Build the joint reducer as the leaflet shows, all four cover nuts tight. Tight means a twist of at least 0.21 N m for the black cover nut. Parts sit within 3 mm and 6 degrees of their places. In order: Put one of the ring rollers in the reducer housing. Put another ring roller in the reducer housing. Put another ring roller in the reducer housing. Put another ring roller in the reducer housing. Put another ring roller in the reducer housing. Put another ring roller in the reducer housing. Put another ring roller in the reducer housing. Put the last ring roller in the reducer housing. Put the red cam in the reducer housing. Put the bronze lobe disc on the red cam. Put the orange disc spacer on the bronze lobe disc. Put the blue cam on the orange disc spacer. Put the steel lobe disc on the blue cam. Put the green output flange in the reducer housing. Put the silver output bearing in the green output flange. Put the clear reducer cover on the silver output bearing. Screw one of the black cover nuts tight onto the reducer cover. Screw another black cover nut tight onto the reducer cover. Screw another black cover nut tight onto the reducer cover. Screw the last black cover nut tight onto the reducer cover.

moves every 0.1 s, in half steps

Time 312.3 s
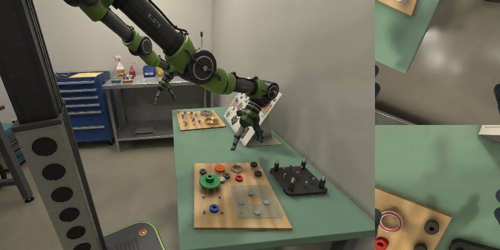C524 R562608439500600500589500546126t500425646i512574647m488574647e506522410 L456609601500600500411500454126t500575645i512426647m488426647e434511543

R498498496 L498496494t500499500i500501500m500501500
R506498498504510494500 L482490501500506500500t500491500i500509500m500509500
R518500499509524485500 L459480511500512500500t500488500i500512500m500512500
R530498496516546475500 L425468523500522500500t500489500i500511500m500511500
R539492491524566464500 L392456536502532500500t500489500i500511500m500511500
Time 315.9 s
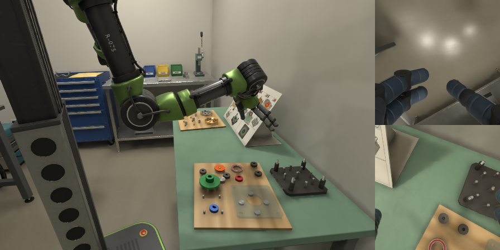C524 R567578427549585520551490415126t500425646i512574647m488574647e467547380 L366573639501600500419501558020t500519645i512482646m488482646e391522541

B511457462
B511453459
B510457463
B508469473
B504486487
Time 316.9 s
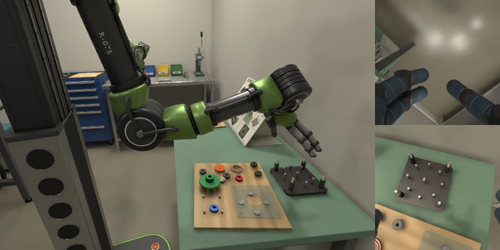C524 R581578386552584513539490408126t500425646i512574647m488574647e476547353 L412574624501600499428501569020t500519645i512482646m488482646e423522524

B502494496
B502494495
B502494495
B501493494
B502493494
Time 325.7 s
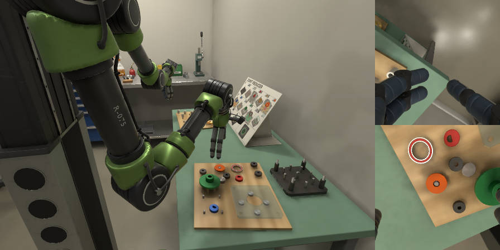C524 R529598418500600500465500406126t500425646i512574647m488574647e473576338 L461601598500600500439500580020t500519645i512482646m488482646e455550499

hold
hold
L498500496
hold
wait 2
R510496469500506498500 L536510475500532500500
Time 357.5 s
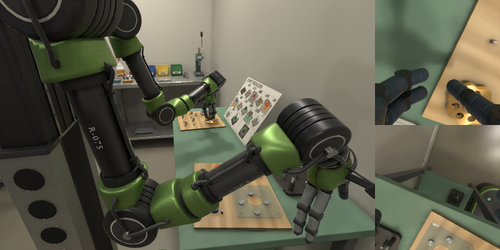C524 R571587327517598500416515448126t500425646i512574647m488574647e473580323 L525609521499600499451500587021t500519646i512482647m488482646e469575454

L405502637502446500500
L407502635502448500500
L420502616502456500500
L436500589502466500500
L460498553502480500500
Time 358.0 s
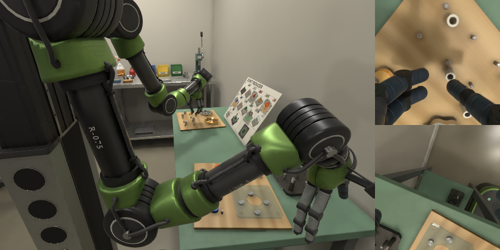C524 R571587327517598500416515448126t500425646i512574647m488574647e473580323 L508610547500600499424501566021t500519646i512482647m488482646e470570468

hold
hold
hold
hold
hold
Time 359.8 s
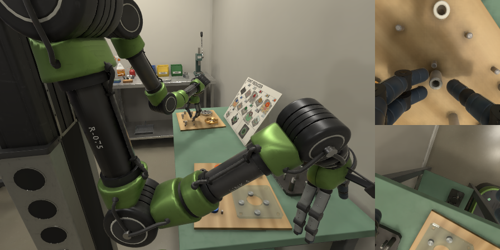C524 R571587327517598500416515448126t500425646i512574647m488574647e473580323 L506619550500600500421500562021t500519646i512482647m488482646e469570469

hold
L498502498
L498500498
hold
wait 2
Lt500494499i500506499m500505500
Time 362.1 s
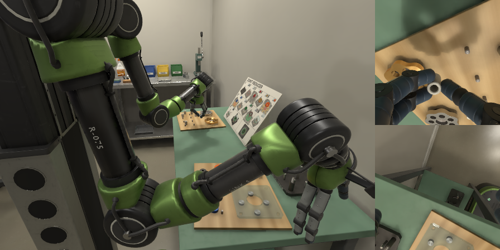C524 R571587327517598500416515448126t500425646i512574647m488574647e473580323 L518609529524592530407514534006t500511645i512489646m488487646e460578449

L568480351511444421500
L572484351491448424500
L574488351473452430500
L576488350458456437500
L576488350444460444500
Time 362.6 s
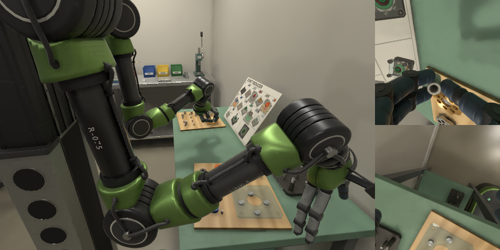C524 R571587327517598500416515448126t500425646i512574647m488574647e473580323 L534605498554573542420560497006t500511645i512489646m488487646e446581435

L576488350436462450500
L578488350429462459500
L578490350426462469500
L580490352422460479500
L582490352423458491500
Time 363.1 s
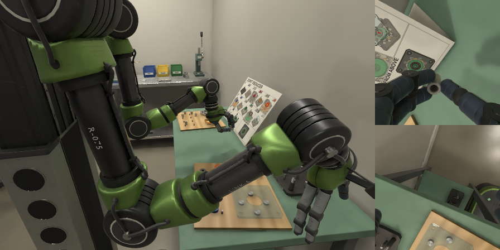C524 R571587327517598500416515448126t500425646i512574647m488574647e473580323 L550603466564572525448565445006t500511645i512489646m488487646e447581435

L582492350424456505500
L584492350429452521500
L584494350435448539500
L586496354446442554500
L586498356459438567500
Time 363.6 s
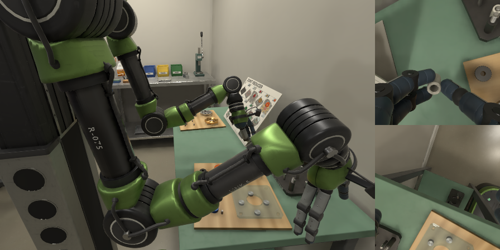C524 R571587327517598500416515448126t500425646i512574647m488574647e473580323 L567603435544589508470523407006t500511645i512489646m488487646e467578436

L584498356471436570500
L582500354483434565500
L580500354489434549500
L578500354494432528500
L569504367497438512500
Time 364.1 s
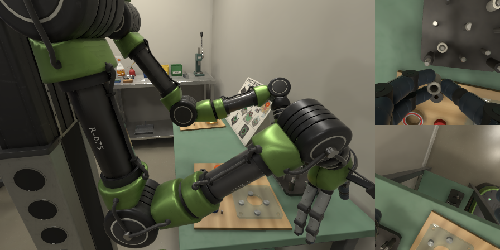C524 R571587327517598500416515448126t500425646i512574647m488574647e473580323 L584604405501600505512505401006t500511645i512489646m488487646e496564428

L557514392498450502500
L539528425500466498500
L521538460500480496500
L509538485
L504526498
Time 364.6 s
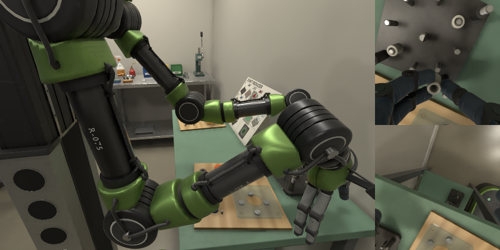C524 R571587327517598500416515448126t500425646i512574647m488574647e473580323 L591610390498600505536506407006t500511645i512489646m488487646e502560421

hold
L498504500
hold
hold
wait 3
L498498504
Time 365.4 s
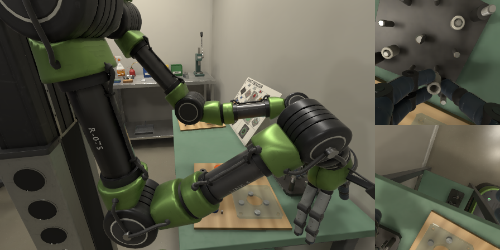C524 R571587327517598500416515448126t500425646i512574647m488574647e473580323 L592611390499600505536505407006t500511645i512489646m488487646e501560421

L496498504
hold
hold
hold
L500500502498500500500
L502500502496500498500
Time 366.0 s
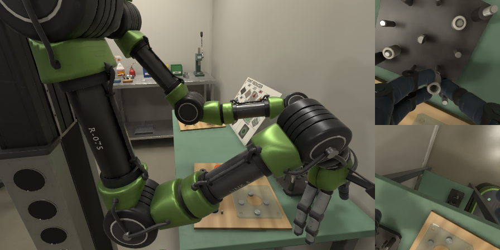C524 R571587327517598500416515448126t500425646i512574647m488574647e473580323 L592611390499600505536505407006t500511645i512489646m488487646e501560421

L504502502
L502502502496500498500
L500506502
L498508502
L498510502
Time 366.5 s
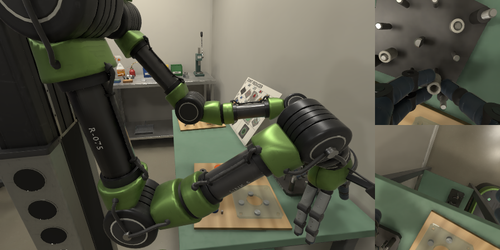C524 R571587327517598500416515448126t500425646i512574647m488574647e473580323 L592613390499600502536502407006t500511645i512489646m488487646e501560422

L498510502
L498512502
L498512500
L496512500
L496512500
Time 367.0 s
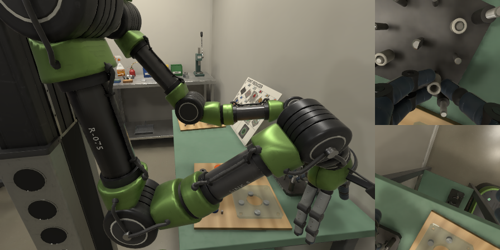C524 R571587327517598500416515448126t500425646i512574647m488574647e473580323 L592615390499600502536502407006t500511645i512489646m488487646e501560422

L496512502
L498512502
L498512502
L498510502
L498510500
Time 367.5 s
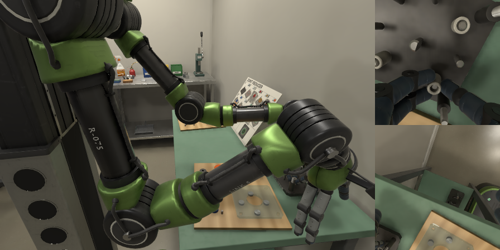C524 R571587327517598500416515448126t500425646i512574647m488574647e473580323 L592618390499600502536502407006t500511645i512489646m488488646e501560422

L498512500
L498510500
hold
hold
hold
Lt500497499i500502500m500503499
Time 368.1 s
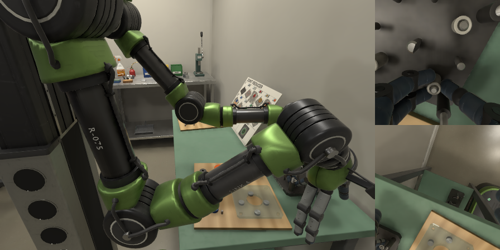C524 R571587327517598500416515448126t500425646i512574647m488574647e473580323 L592620390499600502536502407007t500512645i512489647m488487646e501560422

Lt500501500i500501500m500501500
Lt500502500i500499500m500498500
Lt500503500i500497500m500497500
Lt500504500i500496500m500496500
Lt500506500i500494500m500494500
Lm500496500
Lm500499500
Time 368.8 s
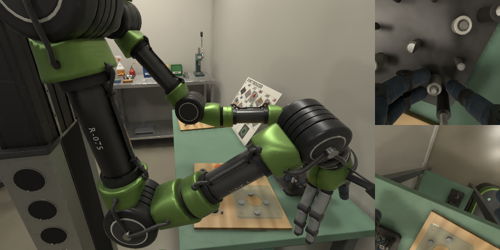C524 R571587327517598500416515448126t500425646i512574647m488574647e473580323 L592620390499600502536502407020t500519645i512482647m488481646e501560422

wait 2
L498496502
L498494502
L498486502
L496474500
L496454504
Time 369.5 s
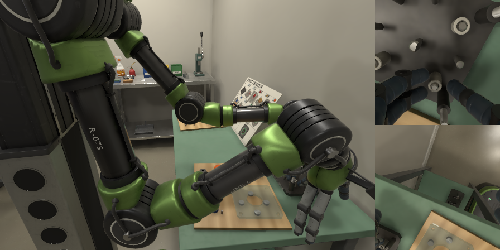C524 R571587327517598500416515448126t500425646i512574647m488574647e473580323 L592617390499600502536502407020t500519645i512482647m488482646e501560422

L493432509
L483428537500496500500
L460442581500490500500
L440466622500486500500
L428484647500486500500
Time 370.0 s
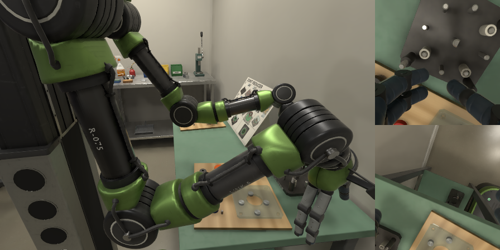C524 R571587327517598500416515448126t500425646i512574647m488574647e473580323 L586606404500600502541502409020t500519645i512482647m488482646e496565427

L425494656500484500500
L425498658500484500500
L425502656500484502500
L425504656500484502500
L425504656500484502500
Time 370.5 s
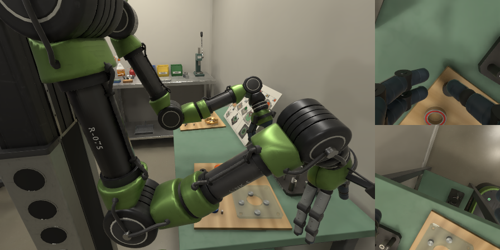C524 R571587327517598500416515448126t500425646i512574647m488574647e473580323 L571606437500600501552501414020t500519645i512482647m488482646e481573438

L425504658500484500500
L425504656500484500500
L427504655502484500500
L427504655502484500500
L427504655502484502500
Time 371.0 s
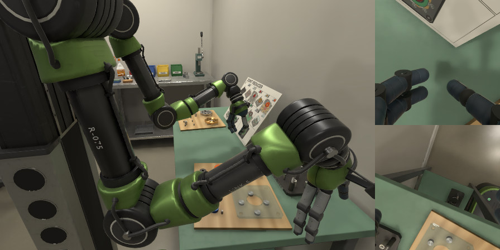C524 R571587327517598500416515448126t500425646i512574647m488574647e473580323 L556607470501600501561500421020t500519645i512482647m488482646e471576446

L425506656500484502500
L425506656500484500500
L425504656500484500500
L427502655502484500500
L427502655502484500500
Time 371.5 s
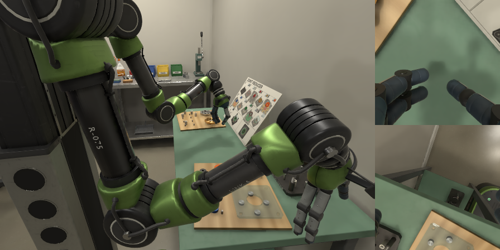C524 R571587327517598500416515448126t500425646i512574647m488574647e473580323 L541608503501600500570500429020t500519645i512482647m488482646e468575456

L426504653502484502500
L426502653500484500500
L424502654500484500500
L424502654500484500500
L424502654502484502500
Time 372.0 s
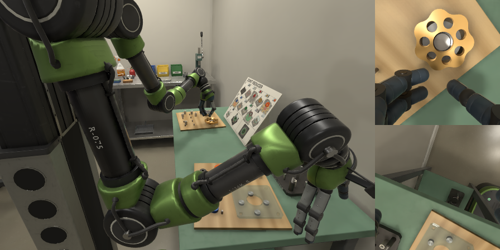C524 R571587327517598500416515448126t500425646i512574647m488574647e473580323 L525609536501600499578499437020t500519645i512482647m488482646e468569472

L424502654502484500500
L424502654502484500500
L432500639502486500500
L446500612502488500500
L463498573
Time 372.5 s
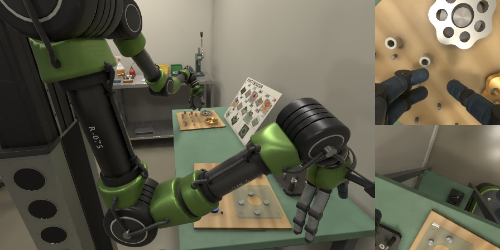C524 R571587327517598500416515448126t500425646i512574647m488574647e473580323 L512610565501600499584499446020t500519645i512482647m488482646e466556492

L481498537
L491496513
hold
hold
hold
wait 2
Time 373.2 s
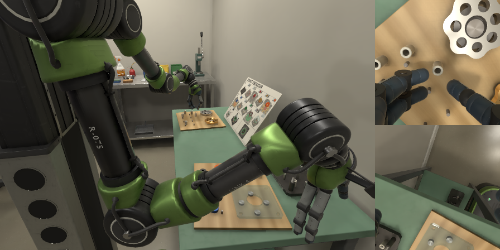C524 R571587327517598500416515448126t500425646i512574647m488574647e473580323 L510610568500600500584500446020t500519645i512482647m488482646e466553496

L500498496
L500496494
L500496494
hold
hold
hold
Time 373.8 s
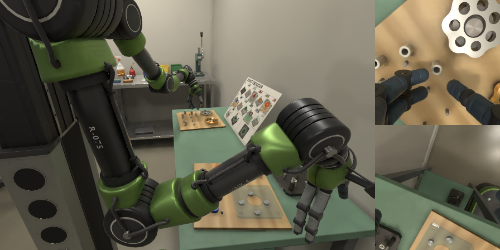C524 R571587327517598500416515448126t500425646i512574647m488574647e473580323 L510610568500600500584500446020t500519645i512482647m488482646e466553496

L502502500
L504508504
L504520504
L500534502
L498544498
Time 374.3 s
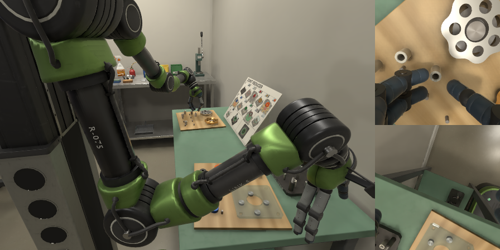C524 R571587327517598500416515448126t500425646i512574647m488574647e473580323 L511615569500600500584500446020t500519645i512482647m488482646e467552497

L498544498
L498534498500498500500
L498522498
hold
hold
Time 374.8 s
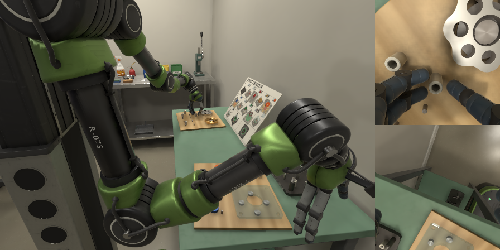C524 R571587327517598500416515448126t500425646i512574647m488574647e473580323 L511621569500600500585500447020t500519645i512482647m488482646e467551498

hold
L500498496
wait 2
Lt500495500i500505500m500504500
hold
Lt500495500i500505500m500504500
Lt500495500i500505500m500505500
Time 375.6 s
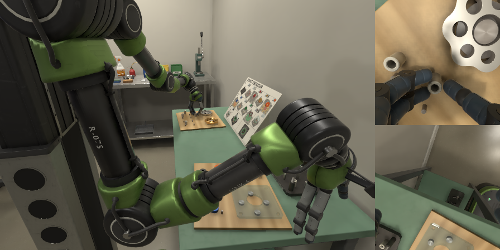C524 R571587327517598500416515448126t500425646i512574647m488574647e473580323 L511621569500600500585500447012t500515645i512486647m488486646e467551498

Lt500495500i500505500
Lt500499500i500505500m500505500
L498494498t500498499i500502499m500501499
L498490498t500494497i500504498m500503498
L498480498t500492497m500504498
L498466498i500504498
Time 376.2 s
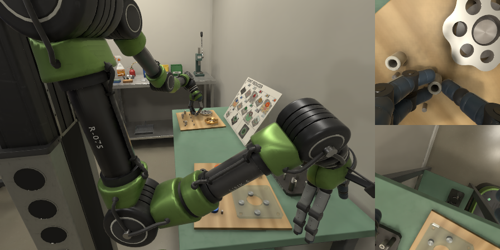C524 R571587327517598500416515448126t500425646i512574647m488574647e473580323 L511620569500600500585500447006t500512645i512489647m488488646e467552497

L503454488i500505498
L510448469m500505498
L524454438
L538468407500502502500
L552480380
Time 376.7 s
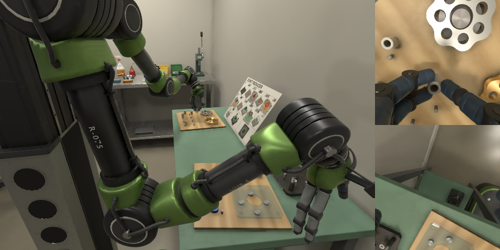C524 R571587327517598500416515448126t500425646i512574647m488574647e473580323 L515611561500600500585500447006t500511645i512489647m488488646e467558490

L559488364
L562490355
L562490351
L564490351500500500500
L564490349
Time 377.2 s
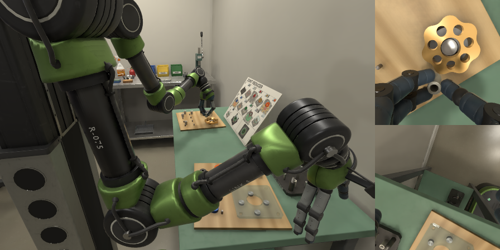C524 R571587327517598500416515448126t500425646i512574647m488574647e473580323 L528609531499600501584501446006t500511645i512489647m488488646e467570469

L564490351
L564490351500500500500
L564490351
L564490351500500502500
L564490351
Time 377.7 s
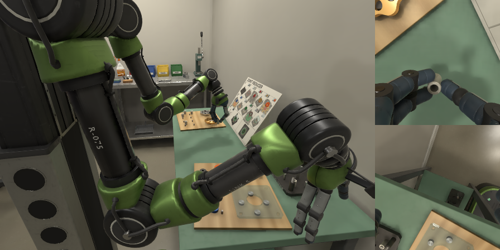C524 R571587327517598500416515448126t500425646i512574647m488574647e473580323 L542607500498600502584502446006t500511645i512489647m488488646e466576454

L564490351
L564492351
L564490351
L564490351
L564490351500502500500
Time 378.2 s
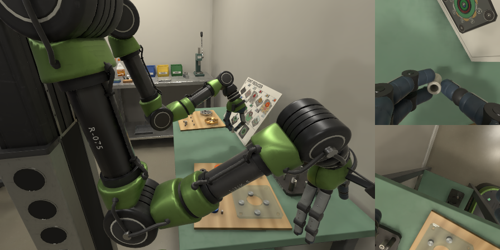C524 R571587327517598500416515448126t500425646i512574647m488574647e473580323 L556605469497600502584503447006t500511645i512489647m488488646e468577444

L564490351
L564490351
L564490353
L564492353
L564494353500500500500
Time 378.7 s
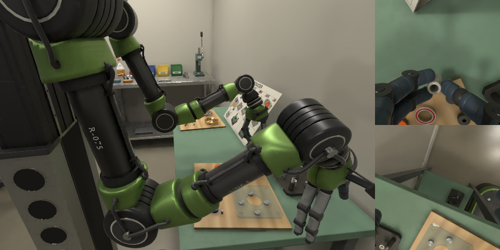C524 R571587327517598500416515448126t500425646i512574647m488574647e473580323 L570604438497600503584504446006t500511645i512489647m488488646e475575437

L564494351
L562496353
L560496357
L553504374
L543516397498500500500
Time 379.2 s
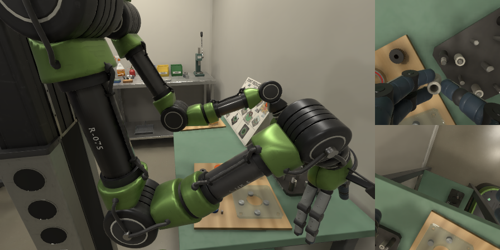C524 R571587327517598500416515448126t500425646i512574647m488574647e473580323 L583603408496600503584505446006t500511645i512489647m488488646e488569427

L527530430
L513540463
L503536488
L498526500500500498500
hold
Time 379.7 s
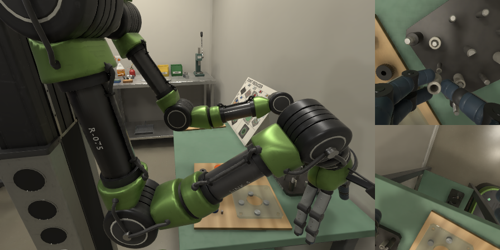C524 R571587327517598500416515448126t500425646i512574647m488574647e473580323 L587610399495600503584505446006t500511645i512489647m488488646e491567424

hold
L498500500
hold
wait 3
L498498504
hold
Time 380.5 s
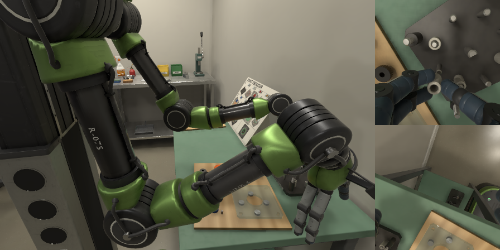C524 R571587327517598500416515448126t500425646i512574647m488574647e473580323 L587611399496600503584505446006t500511645i512489647m488488646e491568424

Lt500495498i500506497
hold
hold
hold
L500500502502500498500
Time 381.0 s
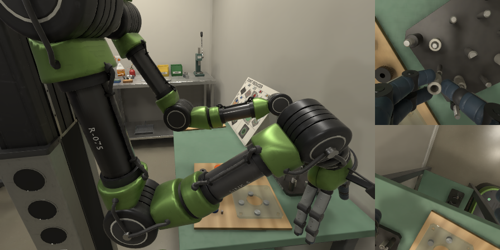C524 R571587327517598500416515448126t500425646i512574647m488574647e473580323 L587611399496600503584505446006t500512645i512489646m488488646e491568424

L502502502
L504504502502500498500
L504504502502500498500
L502504502
L500504502
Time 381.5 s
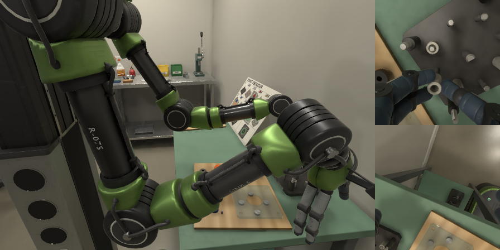C524 R571587327517598500416515448126t500425646i512574647m488574647e473580323 L588612399497600504584505446006t500512645i512489646m488488646e491568424

L498506500
L498510500
L498512500
L498512502
L498512502
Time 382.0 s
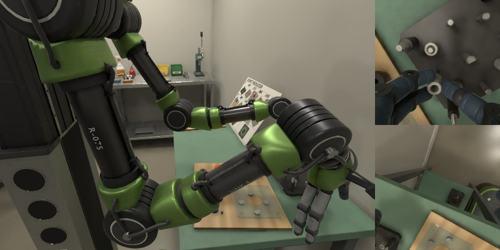C524 R571587327517598500416515448126t500425646i512574647m488574647e473580323 L588614399497600504584505446006t500512645i512489646m488488646e491568424

L498512502
L498512500
L498512500
L496512500
L496512502
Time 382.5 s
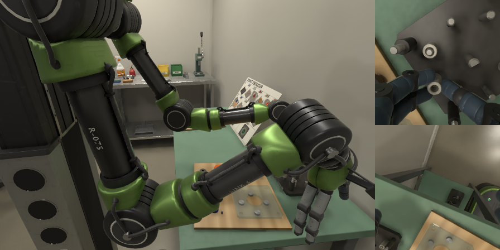C524 R571587327517598500416515448126t500425646i512574647m488574647e473580323 L588617399497600504584505446006t500512645i512489646m488488646e490568424

L498512502
L498512502
L498512500
L498508500
hold
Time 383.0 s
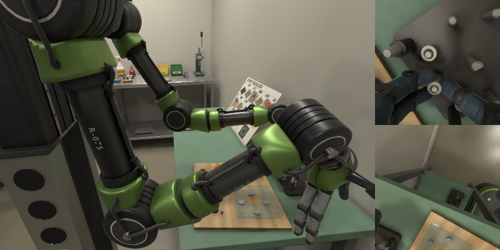C524 R571587327517598500416515448126t500425646i512574647m488574647e473580323 L588620399497600504584505446006t500512645i512489646m488488646e490568424

hold
hold
Lt500496499i500503499m500504499
Lt500499500i500501500m500501500
Lt500501500i500499500m500499500
Lt500502500i500498500m500498500
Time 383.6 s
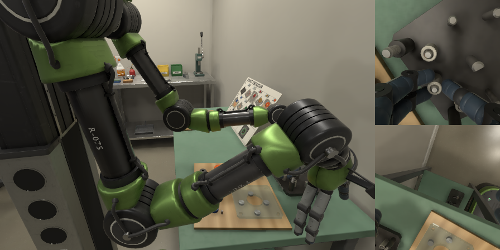C524 R571587327517598500416515448126t500425646i512574647m488574647e473580323 L588620399497600504584505446008t500513646i512488646m488487646e490568424

Lt500503500i500497500m500497500
Lt500504500i500496500m500495500
Lt500505500i500495500m500494500
Lm500497500
hold
hold
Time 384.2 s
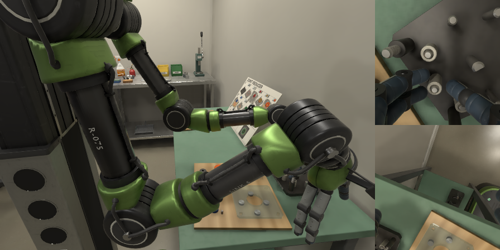C524 R571587327517598500416515448126t500425646i512574647m488574647e473580323 L588620399497600504584505446020t500519646i512482646m488482646e490568424

Li500499500
L498496502
L498492502
L498480502
L498466500
L496442504
L487428513
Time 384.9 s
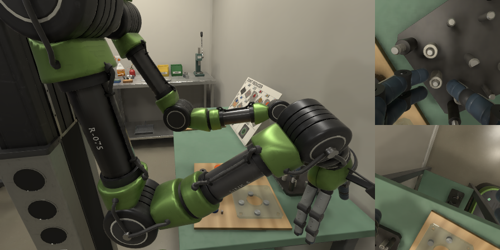C524 R571587327517598500416515448126t500425646i512574647m488574647e473580323 L588615399497600504584504446020t500519646i512482646m488482646e490568424

L463434551500496500500
L434454591500492500500
L412476622500488500500
L403490635500488500500
L399498639500488500500
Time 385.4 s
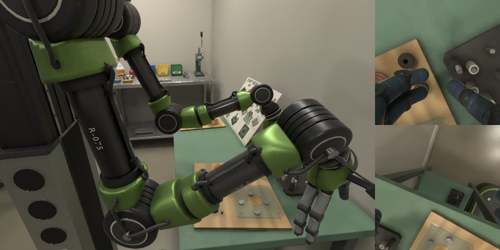C524 R571587327517598500416515448126t500425646i512574647m488574647e473580323 L576606417498600504587504451020t500519646i512482646m488482646e479574430

L399502639498486500500
L399506639500486500500
L399506639500488500500
L399506639500488500500
L399506639500488500500
